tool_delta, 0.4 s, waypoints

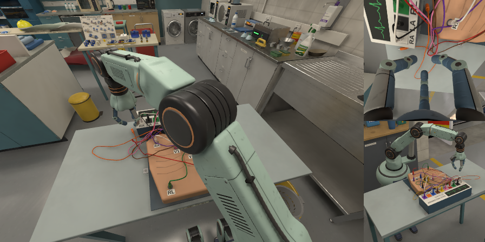R -220 420 411, 0 100 -1, -13 -1 -99, 36, tips 0 -26 147, 22 13 147, -23 13 147. Base. Head -13 46. Camera 587, 0 72 70, 100 0 0

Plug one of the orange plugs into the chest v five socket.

R435536643500500460501t500500500i500500500m500500500 E500500
